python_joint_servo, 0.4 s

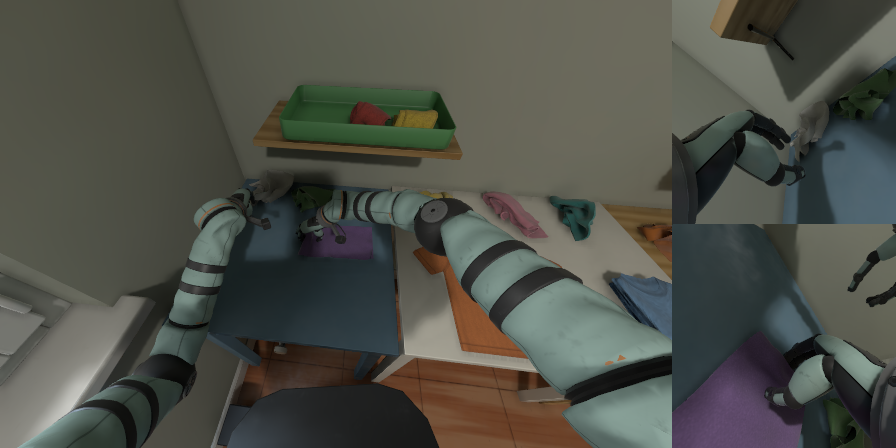R joints 89 12 -113 40 -32 35 94, 592 51 753, 13 -1 -99, 12 99 1, 31, tips 13 19 104, 17 63 105, 4 62 105. L joints 32 13 -6 103 16 -81 48, 610 214 882, 37 4 -93, -92 -12 -37, 35, tips 13 -16 105, 18 -63 105, 3 -63 105. Torso joints 225. Base. Head -3 41. Camera 152 -3 1345, 65 -4 -76, -5 -100 1
right.servo_j([1.546, 0.205, -1.976, 0.693, -0.559, 0.603, 1.648])
right.gripper.move(0.031)
right.move_thumb(0.013, 0.019, 0.104)
right.move_index(0.017, 0.063, 0.105)
right.move_middle(0.004, 0.062, 0.105)
left.servo_j([0.550, 0.220, -0.101, 1.804, 0.286, -1.422, 0.838])
left.gripper.move(0.035)
left.move_thumb(0.013, -0.016, 0.105)
left.move_index(0.018, -0.063, 0.105)
left.move_middle(0.003, -0.063, 0.105)
torso.move(0.225)
base.move(0.000, 0.000, 0.000)
head.move(-0.049, 0.719)

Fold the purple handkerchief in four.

right.servo_j([1.542, 0.202, -1.982, 0.688, -0.562, 0.602, 1.649])
right.gripper.move(0.022)
right.move_thumb(0.013, 0.027, 0.103)
right.move_index(0.017, 0.056, 0.105)
right.move_middle(0.004, 0.059, 0.105)
left.servo_j([0.552, 0.220, -0.101, 1.801, 0.286, -1.421, 0.838])
left.move_thumb(0.013, -0.015, 0.105)
